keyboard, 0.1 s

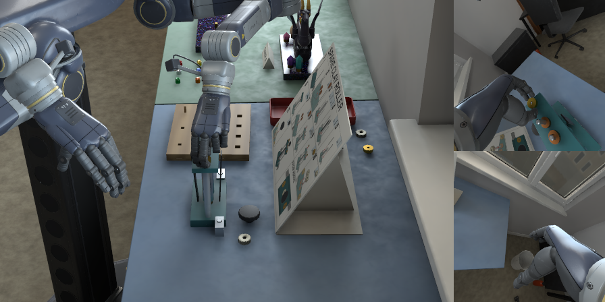R -238 714 993, 0 100 0, 90 0 -44, 96, tips 15 -12 123, 21 106 124, 4 106 125, -13 107 122, -28 104 102. L -71 918 1329, 0 100 1, 22 -1 98, 24, tips 16 -27 124, 24 -66 125, 7 -66 125, -9 -41 57, -22 -41 51. Base. Camera 1100, -2 56 83, 100 3 0

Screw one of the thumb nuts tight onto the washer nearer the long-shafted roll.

L> f1 q8 x1 ring 0 0 1
